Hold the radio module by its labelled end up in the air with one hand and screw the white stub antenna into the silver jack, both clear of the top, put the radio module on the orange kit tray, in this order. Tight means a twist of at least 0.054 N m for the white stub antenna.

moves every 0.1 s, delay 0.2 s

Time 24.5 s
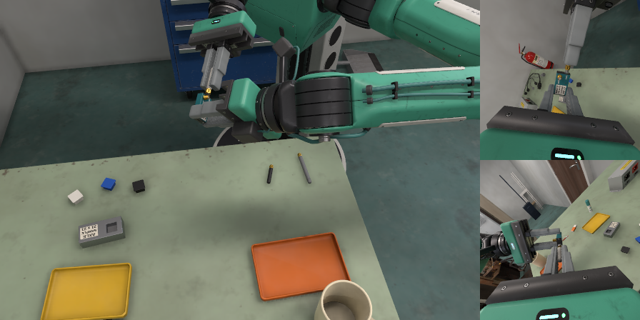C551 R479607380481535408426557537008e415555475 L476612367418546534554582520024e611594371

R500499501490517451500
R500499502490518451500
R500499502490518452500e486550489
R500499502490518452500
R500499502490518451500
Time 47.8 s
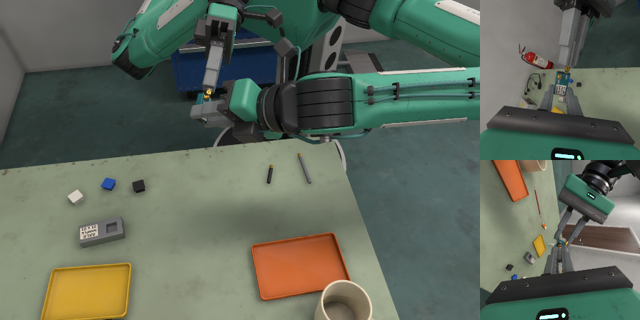C551 R479608380482535408490406466008e430653460 L476612366418546534554582519024e611594370

R501498501493513468500
R500498501496507482500
hold
hold
R500498501499500500500
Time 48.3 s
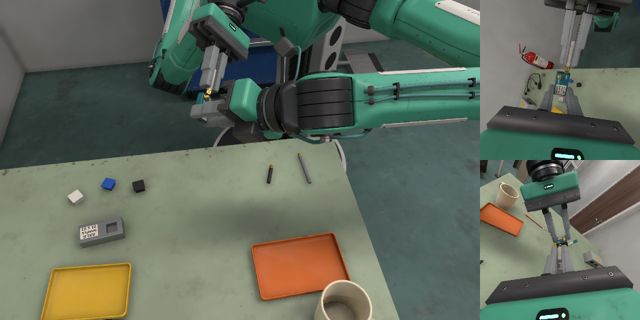C551 R479608380482536408442421481008e445664460 L476612366418546534554582520024e611595370

R501498501499500500526
hold
hold
hold
R500499503500500500516
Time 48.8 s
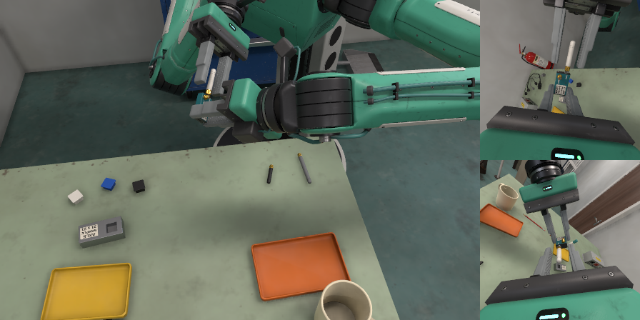C551 R479607380482535408442421481034e445664460 L476612367418546534554582519024e611595370

R501496510500499503500e494497500
R503493519501498506500e492494499
R505490527501497508500e492492498
R505488532502496509500e491490497 L501500501499501500500
R500487536502496510500e487490498 L503504498496505498500
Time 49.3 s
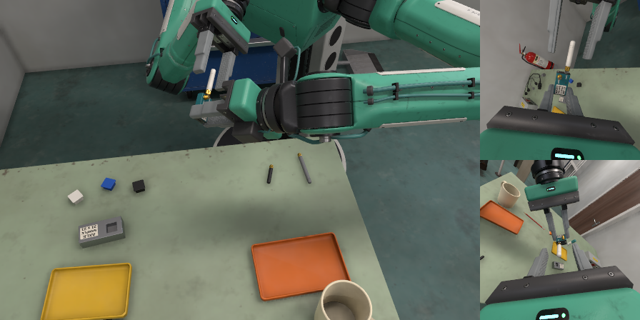C551 R480605386482534408448417479050e443662460 L475612367418546534554582519024e611595370

R492487538502496510500e484489500 L506509493491510496500
R482489537502496510500e479492504 L509516488487515493500
R474491534503496511500e474494507 L513522484484519492500
R473493529503496511500e474494509 L516528481483520491500
R478494524502497510500e475494509 L518530478482520491500
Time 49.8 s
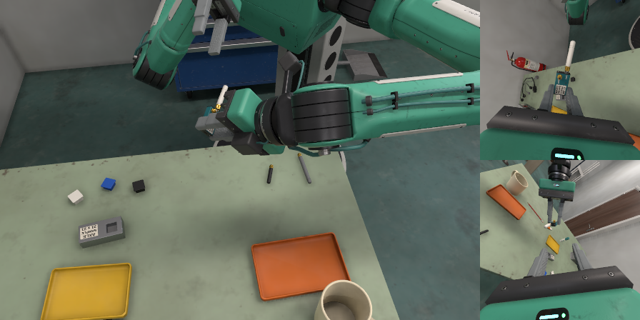C551 R474599405482534408467410473050e433657461 L480619361431559541562578493024e606594368

R484495519502497508500e475491508 L519530477482520491500
R489496513502498507500e476489507 L519531477482520491500
R494498507501499504500e485492505 L518532477482521491500
L518531478482520491500
L519531477482520491500e484496495
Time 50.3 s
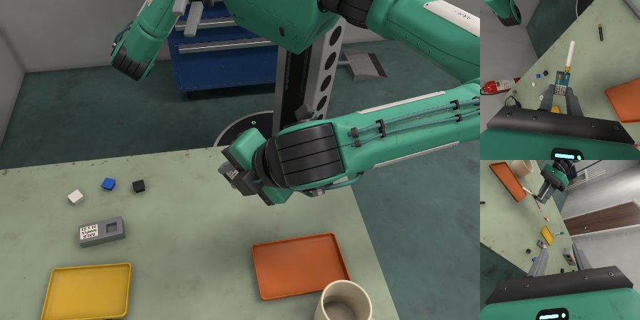C551 R466598413482535408481407469050e421652464 L490636349458582539562558447024e598593365

R501499502 L519531477482520491500e486496496
L518531478482520491500e487498496
L517532479482520491500
L517533479482521491500
L516534480482520491500
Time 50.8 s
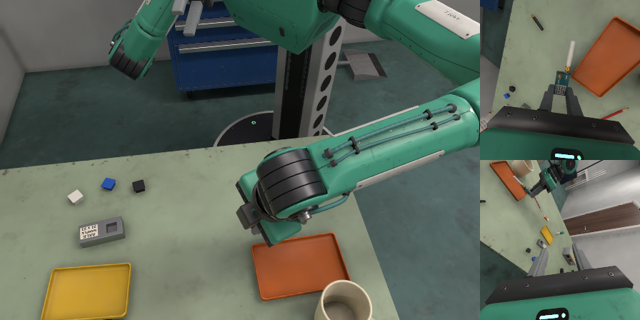C551 R466598413482535408481407468050e421652464 L500653336485596522542526413024e593592363

L513531484485516493500
L510526488488513495500e495503498
L507519493493507497500
L504512496
L502507499
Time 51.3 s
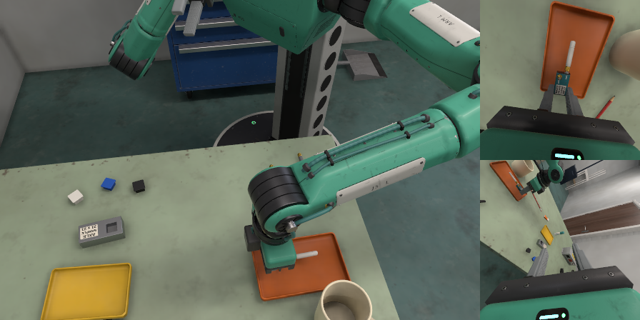C551 R466598413482535408481407468050e421652464 L506668328500600501518501402024e591594362

L500501500500500500500
hold
L500498502
hold
hold
L500500501
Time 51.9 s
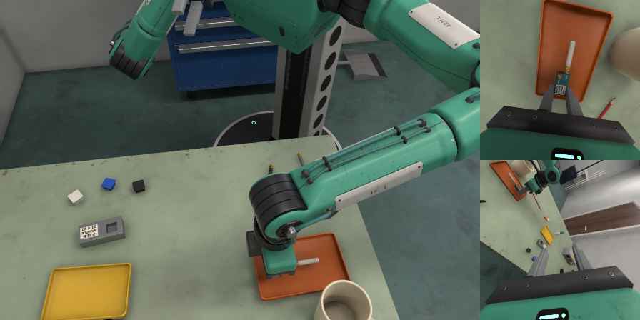C551 R466598413482535408481407468050e421652464 L507670327500600500518500402024e591595362

L500502501
L500503502
L500504502
L500504501
L500504501
L500503501
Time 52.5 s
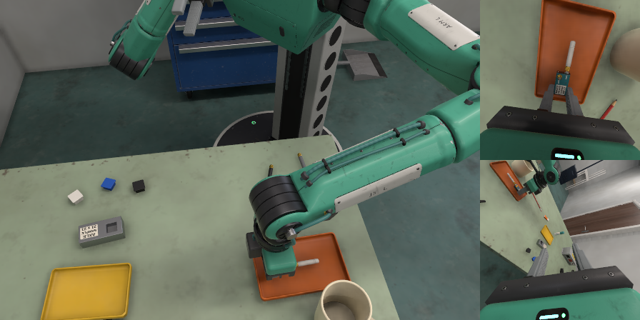C551 R466598413482535408481407468050e421652464 L507672327500600500518500402024e591596362

L500503502
L500498501
L500498501
hold
hold
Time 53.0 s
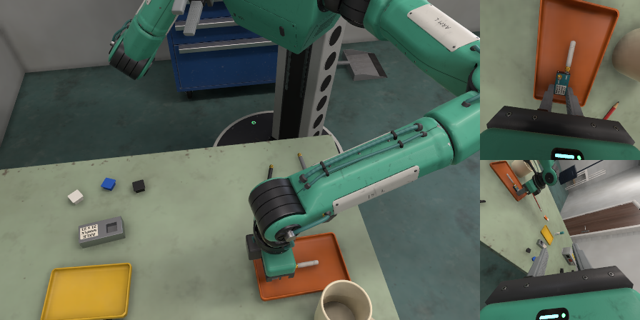C551 R466598413482535408481407468050e421652464 L507673327500600500518500402024e591596362

hold
hold
L500498502500500500511
hold
hold
L500499501
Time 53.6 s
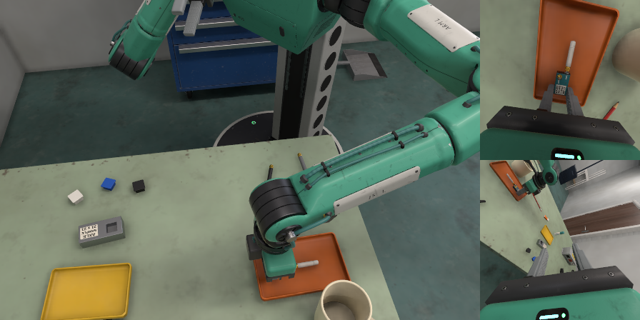C551 R466598413482535408481407468050e421652464 L507673327500600501518501402035e591596362

L500496501
L500487501
L500475501
L502463502
L506457504
L512457505e512487506
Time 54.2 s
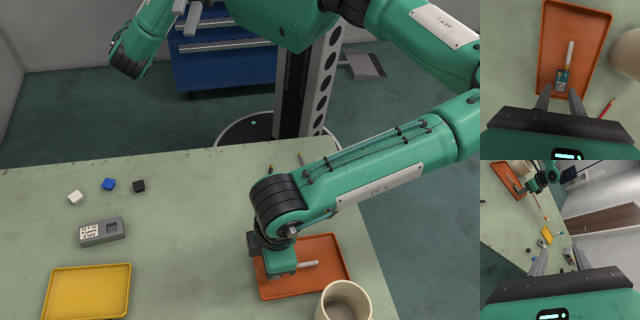C551 R466598413482535408481407468050e421652464 L507667327500600500518500402035e592594363

L516463506
L514472505
L509483504
L504492503
L501497502
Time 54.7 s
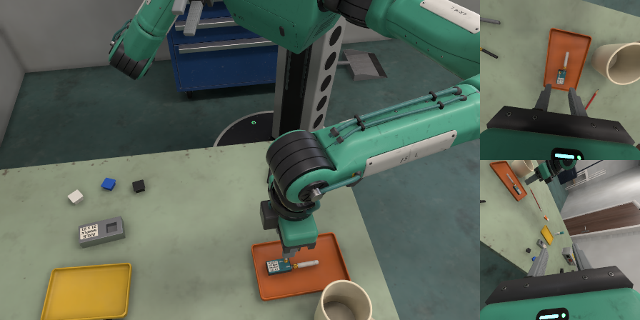C551 R466598413482535408481407469050e421652464 L513648329500600500518500402035e599590366

hold
hold
hold
hold
hold
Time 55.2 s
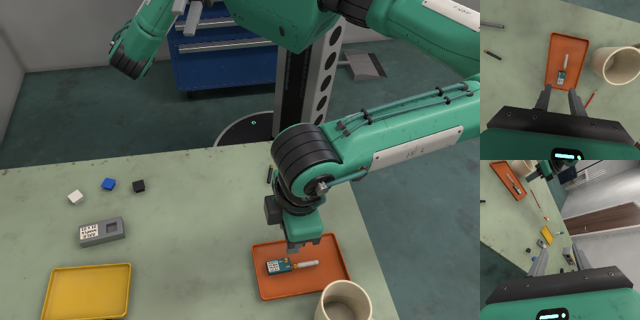C551 R466598413482535408481407468050e421652464 L514647329500600501518501402035e599590366

hold
hold
hold
hold
hold
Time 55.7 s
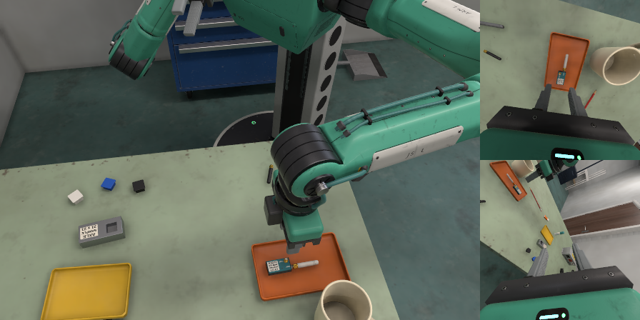C551 R466598413482535408481407468050e421652464 L514647329500600501518501402035e599590366

done
